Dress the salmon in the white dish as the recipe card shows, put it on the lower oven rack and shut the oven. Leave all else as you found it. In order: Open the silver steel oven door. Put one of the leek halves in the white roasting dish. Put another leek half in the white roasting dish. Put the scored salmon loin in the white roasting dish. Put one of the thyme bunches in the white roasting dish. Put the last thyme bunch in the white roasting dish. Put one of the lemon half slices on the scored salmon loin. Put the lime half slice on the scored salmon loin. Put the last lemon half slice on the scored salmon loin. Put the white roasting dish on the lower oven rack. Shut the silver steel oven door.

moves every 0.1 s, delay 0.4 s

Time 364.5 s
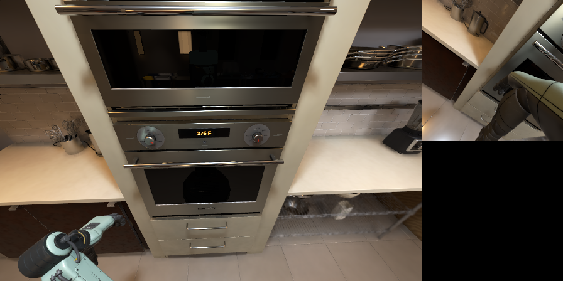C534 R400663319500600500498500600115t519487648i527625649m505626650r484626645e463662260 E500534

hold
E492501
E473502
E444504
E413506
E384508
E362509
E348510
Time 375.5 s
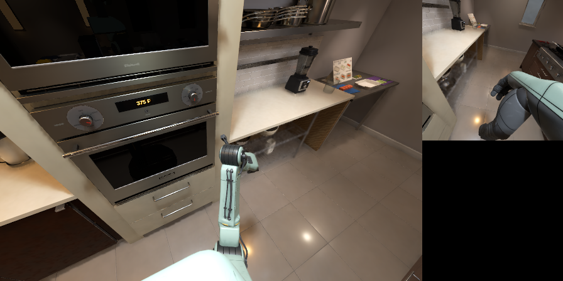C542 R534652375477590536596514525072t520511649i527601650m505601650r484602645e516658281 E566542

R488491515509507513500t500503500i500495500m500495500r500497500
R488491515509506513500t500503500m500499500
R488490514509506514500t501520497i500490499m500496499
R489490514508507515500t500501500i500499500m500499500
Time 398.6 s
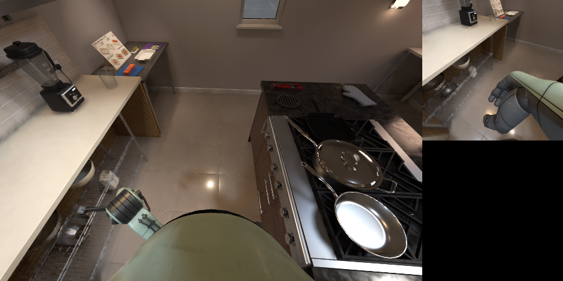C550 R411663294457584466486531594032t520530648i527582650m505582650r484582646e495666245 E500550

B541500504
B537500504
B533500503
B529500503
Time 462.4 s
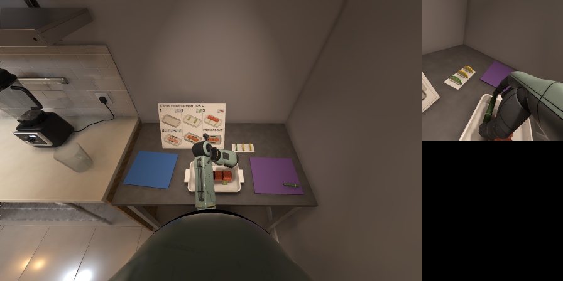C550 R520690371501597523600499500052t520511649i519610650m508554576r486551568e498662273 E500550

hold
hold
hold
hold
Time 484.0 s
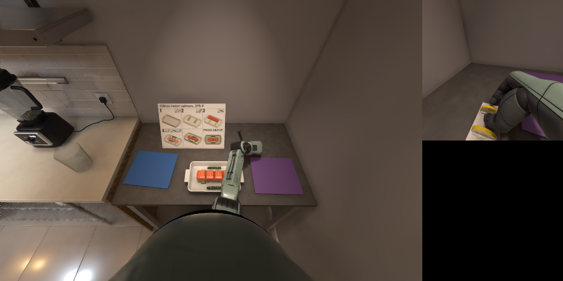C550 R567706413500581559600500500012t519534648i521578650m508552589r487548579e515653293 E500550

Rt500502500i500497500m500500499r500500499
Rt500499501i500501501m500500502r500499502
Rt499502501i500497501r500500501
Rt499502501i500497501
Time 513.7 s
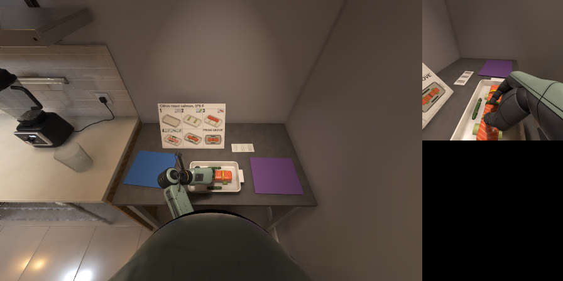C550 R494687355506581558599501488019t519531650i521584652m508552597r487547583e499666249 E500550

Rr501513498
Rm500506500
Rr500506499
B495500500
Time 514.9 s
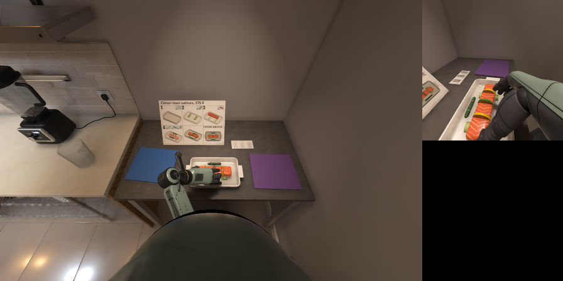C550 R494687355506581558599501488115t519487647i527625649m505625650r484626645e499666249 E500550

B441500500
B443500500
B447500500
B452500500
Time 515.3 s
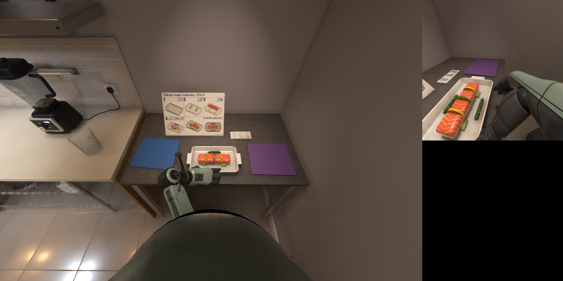C550 R494687355506581558599501488115t519487647i527625649m505625650r484626645e499666249 E500550

B458500500
B467500501
B476500501
B485500500
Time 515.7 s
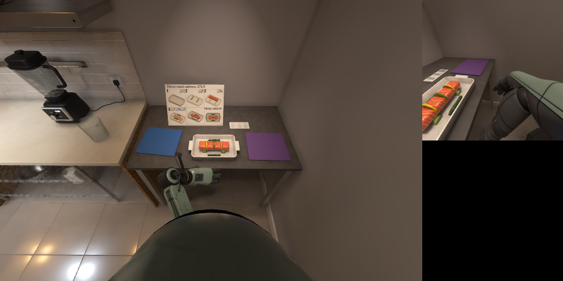C550 R494687356506581558599501488115t519487647i527625649m505625650r484626645e499666250 E500550

hold
hold
Rt500504501 B500500500
R502501505500503503500t500508502i500496501m500496500r500496500
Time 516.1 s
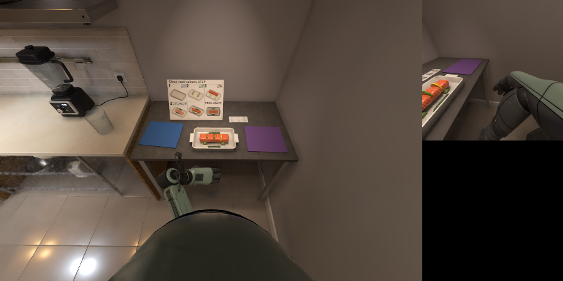C550 R494687356506581558599501488115t519487647i527625649m505625650r484626645e499666250 E500550

R504500508500506506500t500511501i500493501m500493500r500493500
R506500513500509508500t500512501i500490501m500490500r500490500
R507502518500511510500t500510500i500490500m500489500r500489500
R508503521500512511500t500510500i500490500m500489500r500489500
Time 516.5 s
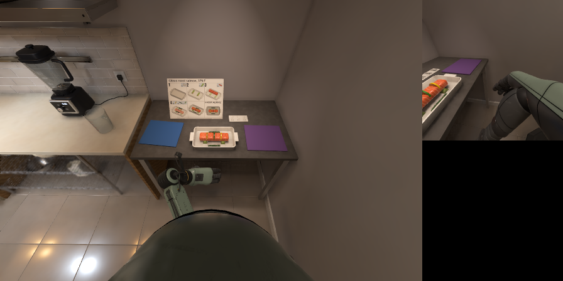C550 R494687355506581558599501488115t519487648i527625649m505625650r484626645e499666249 E500550

R509502520500513512500t500510500i500490500m500489500r500489500
R509501518499513512500t500510500i500490500m500489500r500489500
R509501519499512512500t500510500i500490500m500489500r500489500
R509502520500512511500t500509500i500490500m500489500r500489500
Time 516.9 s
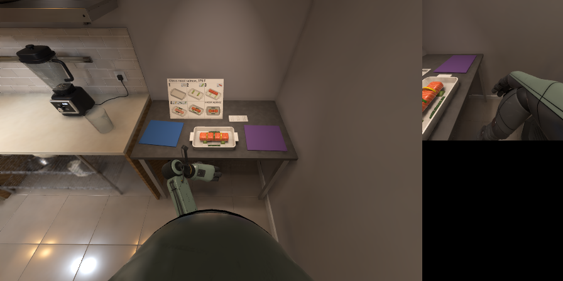C550 R496688361503582558596513475094t519501649i527614651m505615650r484616645e496665257 E500550

R509502520500513511500t500508500i500490500m500489500r500489500
R508502519500513512500t500508500i500490500m500489500r500489500
R508502519500513512500t500508500i500489500m500489500r500489500
R509502519499512512500t500508500i500494500m500494500r500495500
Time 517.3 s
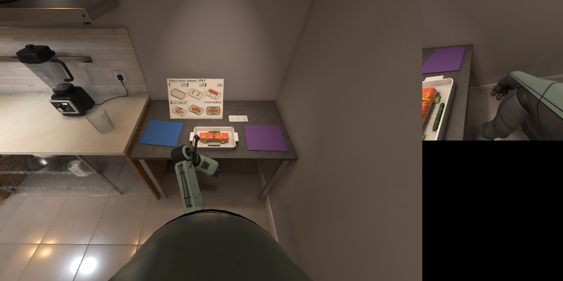C550 R500689370499582557585530457069t519513649i527601650m505601650r484602645e494663270 E500550

R509502520499512512500t500503500i500495500m500496500r500496500
R509502520500513512500t500500499i500497499
R508502519500513512500t500502500i500498500
R508501519500512512500t500502500
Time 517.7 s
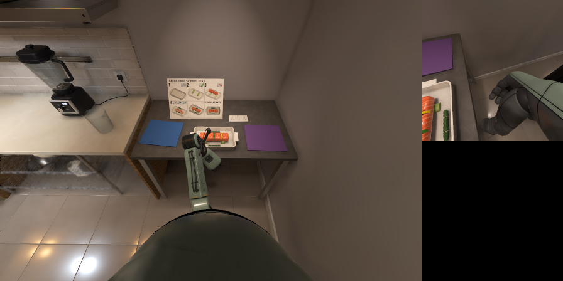C550 R504690379496582558568544442046t519523649i527588650m505588650r484588645e495659281 E500550

R508501519500512512500t500502500
R509502518500512511500
R508502517500511510500
R506501514500509508500
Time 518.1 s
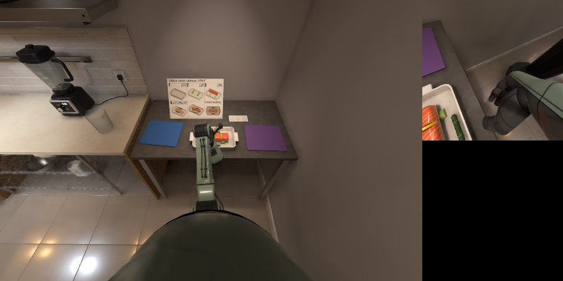C550 R507691388493581558546554430038t519526649i527583650m505584650r484584645e499654292 E500550

R504501509500506506500
R502500504
R501499501501501501500
hold
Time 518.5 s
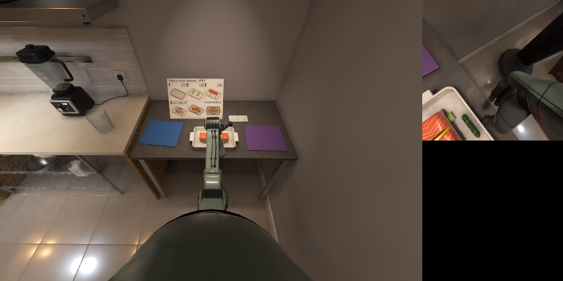C550 R511692396490580560522560423036t519528649i527583650m505584650r484584645e503649301 E500550

hold
hold
R498510506t500504500i500496500m500496500r500496500
R496519512500499500500t500503499i500496499m500498499
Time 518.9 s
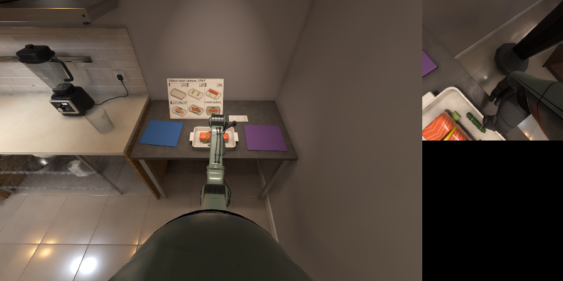C550 R512692399489579560514561422036t519528649i527583650m505584650r484584645e505647304 E500550

R495524515t500507499i500494499m500497499
R495525517t500502500i500499500m500499500
R496521514t500501500i500499500m500499500
R497514510t500498500i500502500
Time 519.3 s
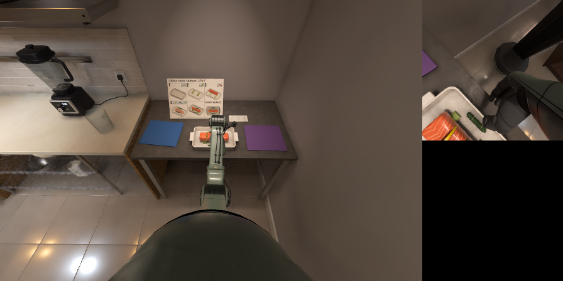C550 R511694400489579561514562423035t519529649i527583650m505583650r484583645e505647304 E500550

R498507505t500499500i500501500
hold
hold
Ri500498500m500499500r500498500
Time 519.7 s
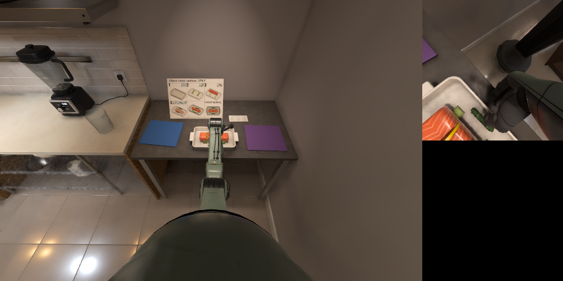C550 R509705406489579560515561422027t520533648i527579650m505580650r484580645e504643309 E500550

Rt500504500i500495500m500496500r500495500
Ri500495500r500495500
Ri500495500m500496500r500495500
Rt500503500i500495500m500496500r500495500
Rt500503500i500495500m500496500r500495500
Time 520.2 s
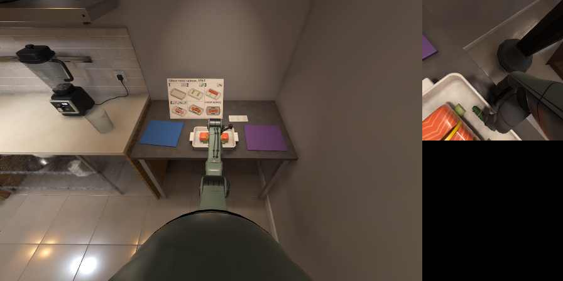C550 R509706408489579561515562423028t519532648i527579650m505580649r484580645e504642310 E500550

Ri500494500m500496501r500495500
Rt500503501i500494500m500496501r500495500
Rt500503500i500500499m500495500r500495500
Rt500504500i500501499m500494499r500495500
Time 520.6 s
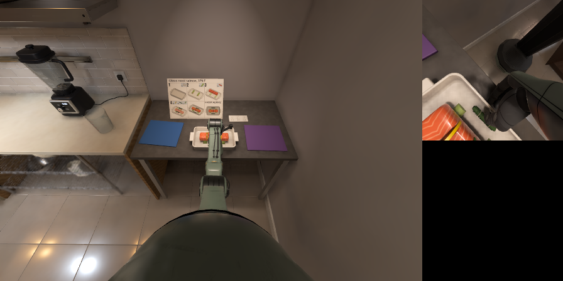C550 R509706408489579561515562423019t520536648i527573650m505575649r484574645e504642310 E500550

Rt500500499m500494499r500495500
Rt500499500m500495500
Rt500504499i500498499m500500499r500499500
Rt501512497i500494498m500498498
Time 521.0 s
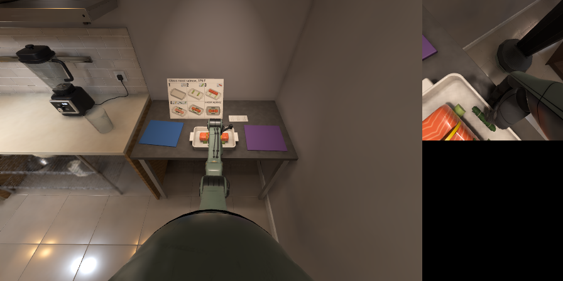C550 R509706408489579560515562423011t520539649i527570651m505570650r484567646e504642310 E500550

Rt501519494i500491497m500496497
Rt502519494i499490497m501494498
Rt501517495
hold
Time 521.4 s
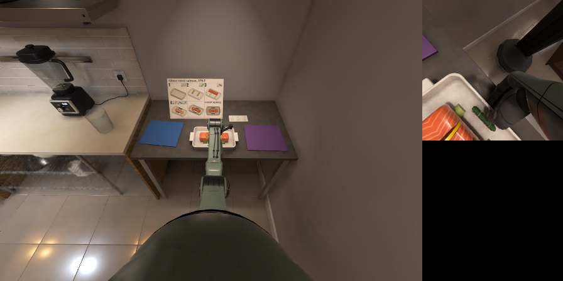C550 R509706408488579561515562423009t520540649i527570649m505566650r484563646e504642311 E500550

Ri500491497m500494497
Rt501517494
hold
R500500498
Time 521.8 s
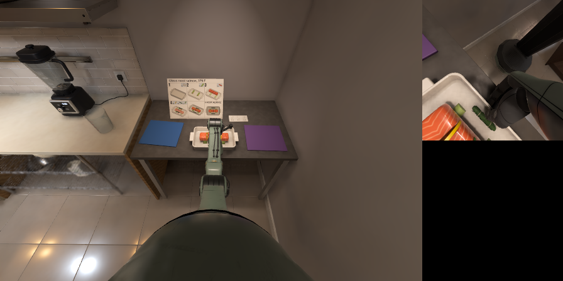C550 R509706408489579560515561422006t520543648i527569649m505567650r484563646e504641311 E500550

R500500491
R500500482
R500500472
R500500467
R500500465
R500500466
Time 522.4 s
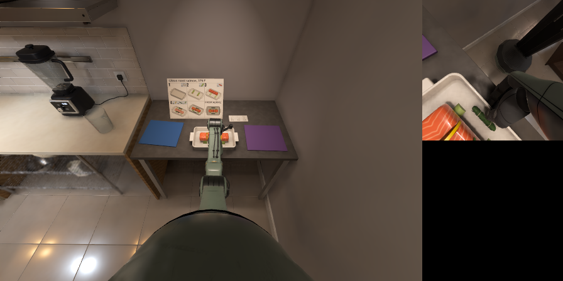C550 R509706406489579560515561422006t520542648i527568649m505566649r484563646e504642309 E500550

R500500466t499511496i500494498m501497499
R499500467
R499500471t499513496
R500500477t499515495i500493497
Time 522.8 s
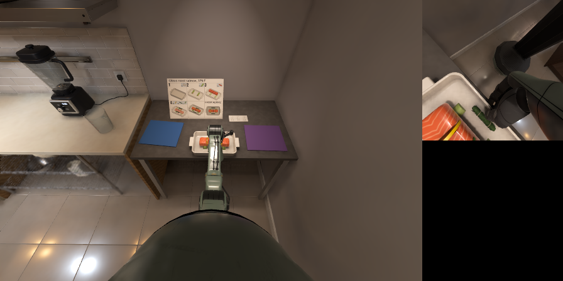C550 R509706394489579560515561422006t521543648i527569649m505566649r484563646e504651297 E500550

R500500487t500517494i499492497m500496498
Rt500518494
R500500499
hold
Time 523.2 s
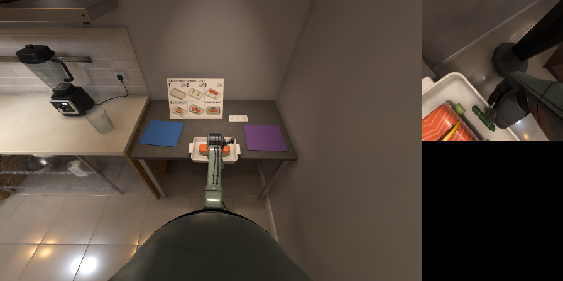C550 R509706380489579560515561422006t520542648i527569649m506565649r484563646e503658284 E500550

R501500499501500500500t500513496i500494498m500497499
R505499497505500501500t500504499i500498500m500499500
R510498495510500502500t500499500i500501500m500501500
R513497495513500502500r500501500
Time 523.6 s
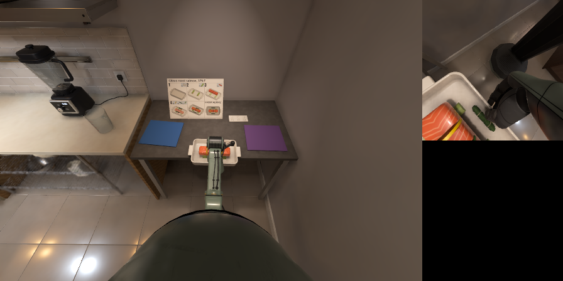C550 R509706377488579560515561422006t520542648i527569649m505566649r484563646e503659281 E500550

R512497495513500502500t501501499r500502500
R508500496512500502500t501501500i500501500m500501500
R504503497512501502500t501499499i500503500m500504500r500504500
R501505498512501502500t501496499i500507500m500509500r500508500
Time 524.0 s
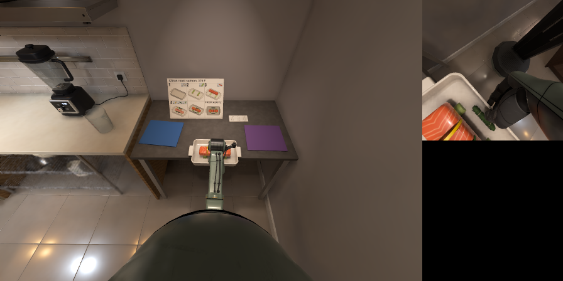C550 R511706376487575565514566426009t520540649i526570650m505566650r484563646e504661277 E500550

R501506497512500502500t500492499i500511500m500513500r500509499
R501505497513500502500t500488500i500513501m500515501r500515500
R501505498513500502500t500485500i501513501m500514501r500518500
R500505498513500502500t500488500i501512500m500512500r500516500
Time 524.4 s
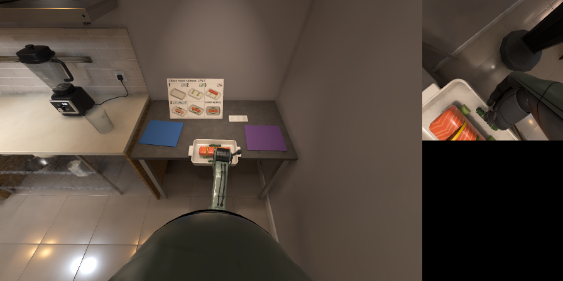C550 R514705375485561577511579440014t520537649i527571649m505568649r484565646e504664266 E500550

R500505499513500502500t500491500i500512500m500511500r500514500
R499505499513500502500t500492500i500512500m500511500r500512500
R500505498513500503500t500493500i500509500m500510500r500510500
R500505499513500503500i500504500m500506500
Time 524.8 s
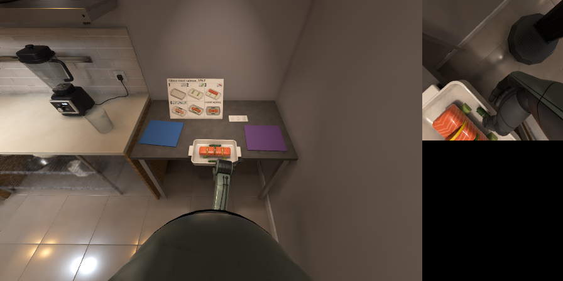C550 R514707375483546587508589455041t520525648i527585650m505584650r484582645e503666254 E500550

R500505501513500502500t500498500r500503500
R500505503513500502500
R500505504513500502500
R500505505513500502500
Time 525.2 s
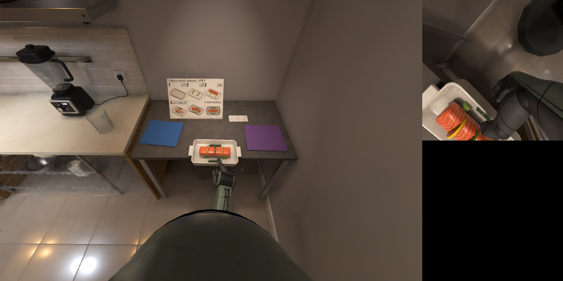C550 R513709374482528594505596473066t520513648i527599650m505598650r484598645e502666244 E500550

R499505505513500503500
R499505504512500503500
R500505504512500502500
R500504505512501502500
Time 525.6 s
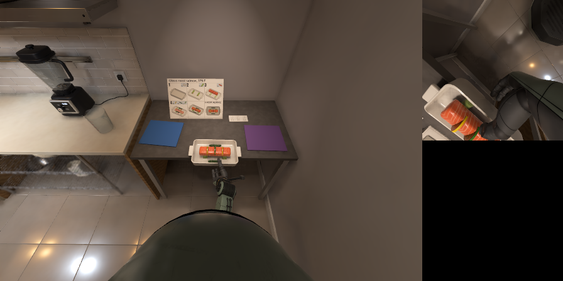C550 R513710376481508598502600492070t520511648i527600650m505600650r484601645e501666238 E500550

R500502505511501502500
R501501505509500502500
R502501505508500501500
R501500505508500501500
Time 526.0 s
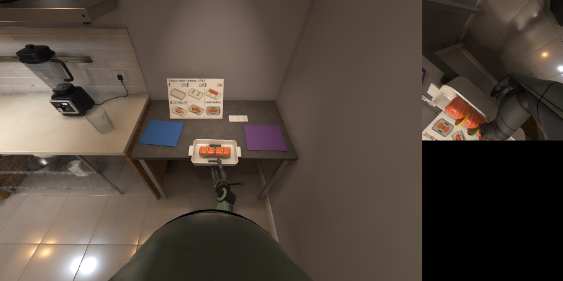C550 R513711378481489597498599511070t520511648i527600650m505600650r484601645e500666237 E500550

R500500505508500502500
R500500505508500502500
R501500505508500501500
R501500505507500501500
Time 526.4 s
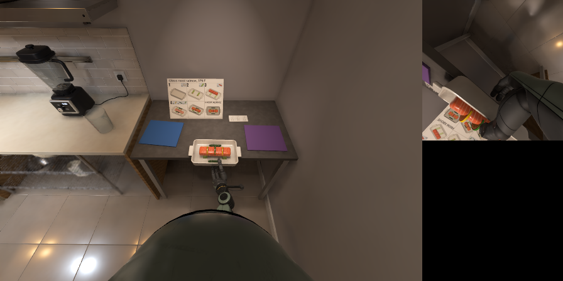C550 R513711380482474595495597526070t520511648i527600650m505600650r484601645e501666240 E500550

R500500504506500501500
R500500502504500500500
hold
hold
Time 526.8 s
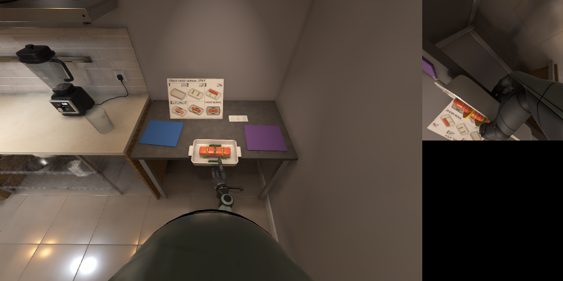C550 R513710382483462591493592538070t520511648i527600650m505600650r484601645e502666244 E500550

hold
Rt500504500i500497500m500497500r500497500
Rt500506500i500495500m500495500r500495500
Rt500506500m500495500r500495500
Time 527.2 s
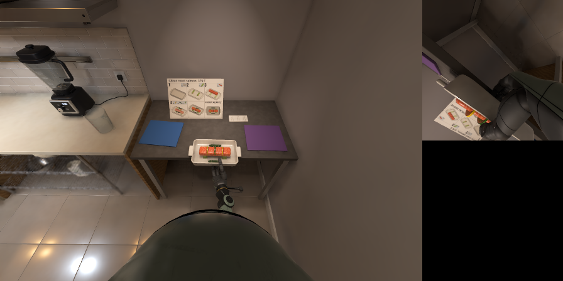C550 R513710383483456588492590543070t520511648i527600650m505600650r484601645e502666246 E500550

Rt500505500i500495500m500495500r500495500
Rt500504500i500495500m500495500r500495500
Rt500504500i500495500m500495500r500495500
Ri500495500m500495500r500495500
Rt500504500i500495500m500499500r500495500
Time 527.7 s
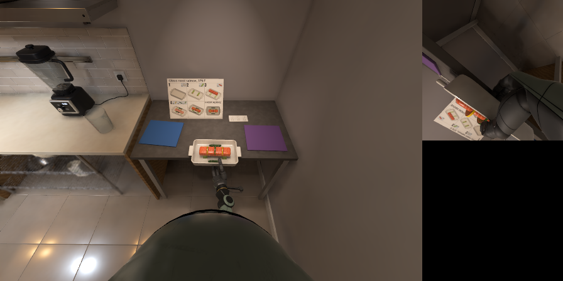C550 R513710383483456588492590543061t520516648i527596650m505596650r484597645e502666246 E500550

Ri500498500r500495500
Rt500510499i500495499m500498499
Rt501515498i500492499m500496499
hold
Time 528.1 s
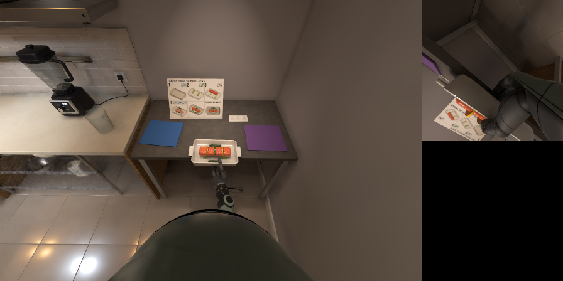C550 R513710383483456588492590543053t520520648i527591650m505591650r484591645e502666246 E500550

Rt501514498i500491499m500494499r500497499
hold
Ri500491498
hold
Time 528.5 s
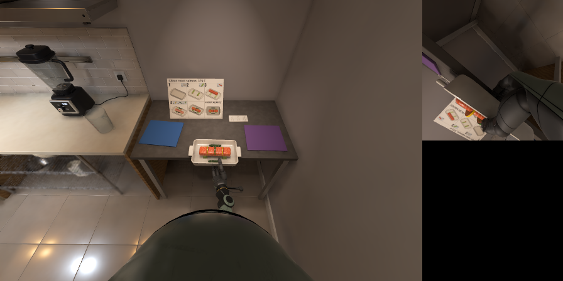C550 R513710383483457589492590543049t520522648i527590650m505591650r484588646e502666246 E500550

hold
R500498500t501518497i500489498m500494499
R500496500501500501500t502531492i500482496m500490497r500496499
R500494500t503539489i499477495m501487497r500494499
R500493500i499476494m501487496
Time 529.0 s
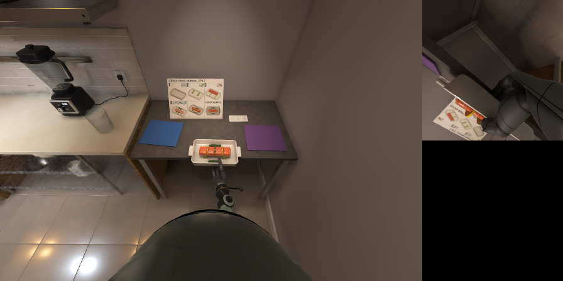C550 R513710383483457589493590542048t520522648i527589650m505590650r484588645e502666246 E500550

R500489500i499474494m501485496
R500484500t503533490i500473493m500484495r501492498
R500477500
R500472500
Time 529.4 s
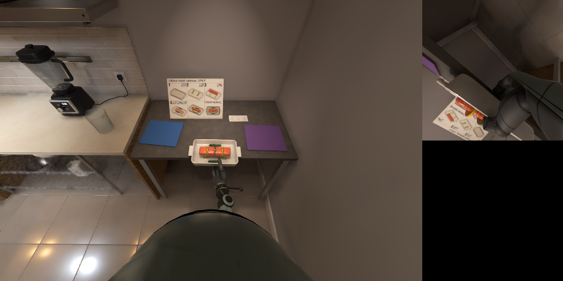C550 R513710383483458589493591541044t520528647i527590650m505591650r484589645e502666245 E500550

R500467500505500502500
R500467499
R500469499t501530491r500492499
R500471498
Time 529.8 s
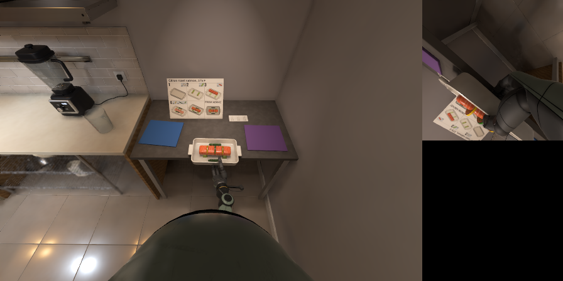C550 R513705382483460590493591540044t521530647i527592650m505592650r484590645e501666241 E500550

R500470498
R499470498
R499471499
R499474499
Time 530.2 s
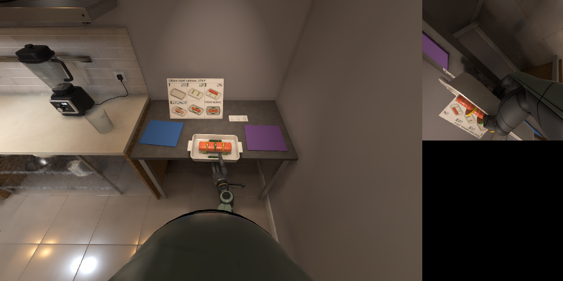C550 R513695382484459590493591540043t521530647i527593650m505593650r484590645e500666237 E500550

R499482500
Rt500530491i499471493m501482495
hold
R498493500
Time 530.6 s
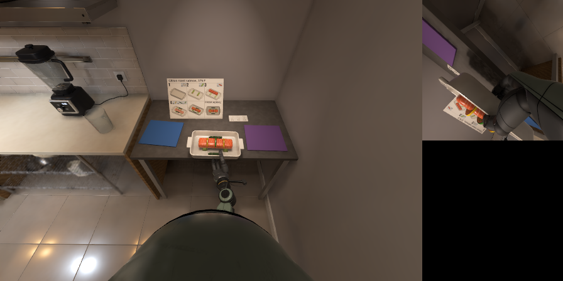C550 R514685381484459590493591540043t521530647i527592650m505593650r483590646e499666235 E500550

hold
hold
hold
B499500504
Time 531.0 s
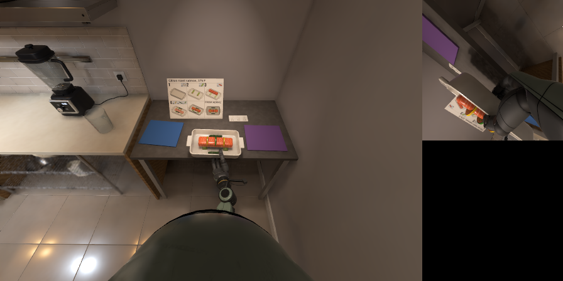C550 R514683381484459590493591541043t521530647i527593650m505593650r483590646e499666234 E500550

B498500511
B497500519
Rt500529491r501491498 B495500527
B493500534
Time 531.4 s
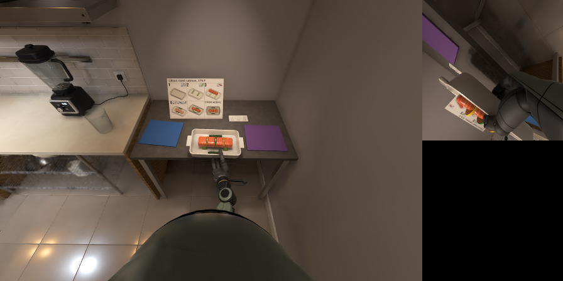C550 R513683381484458589493591541043t521530647i527593650m505593650r483590646e499666234 E500550

R498493500504499501500 B492500540
R498493499505499502500 B492500546
R498494500 B491500551
B490499556
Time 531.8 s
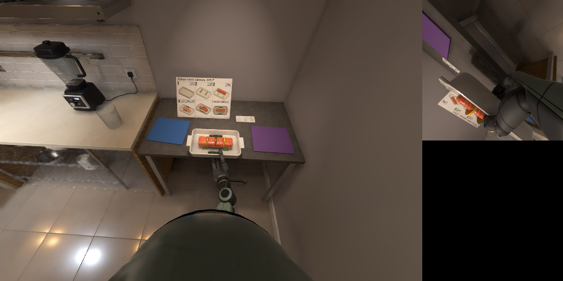C550 R513683381484459590493591541043t520530647i527593650m505593650r484590646e499666234 E500550

R498494500505500501500 B489499560
B488499563
B487499564
B487499566
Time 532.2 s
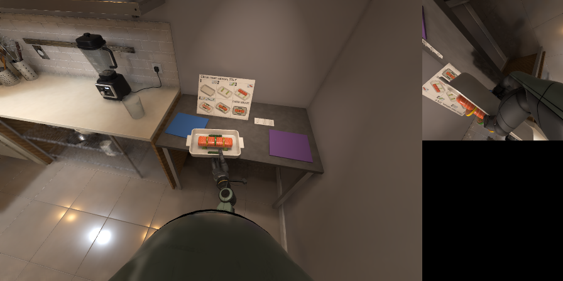C550 R513683381484457589491590542043t520530647i527592650m505593650r484590645e500666234 E500550

B488499566
R499493500504499500500 B488499566
B488499563
Rt499529492 B489499561
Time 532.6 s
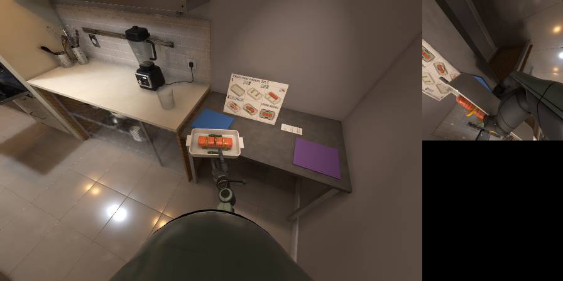C550 R513683381484456589491590543043t520530647i527592650m505593650r484590645e500666235 E500550

B489499558
B490499553
R500494500 B491499548
B492499543
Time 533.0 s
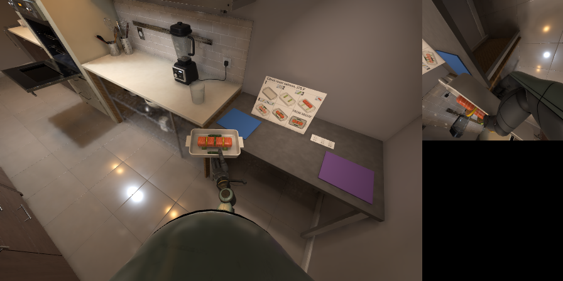C550 R513683381483456588492590543043t520530647i527592650m505593650r484590645e500666235 E500550

R500494500 B493500537
B494500530
B496500523
B497500516
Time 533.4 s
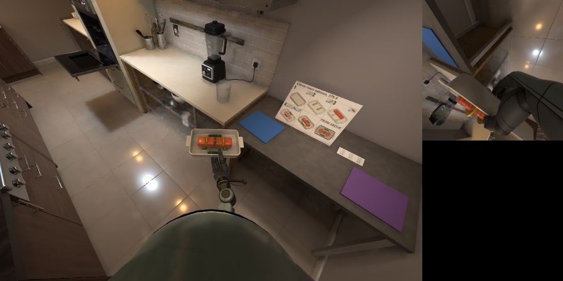C550 R513683381483456588492590543044t519530647i527592650m505593650r484591645e500666235 E500550

R501494500 B499500508
R501494500504501502500 B500500505
B500500509
B500500518
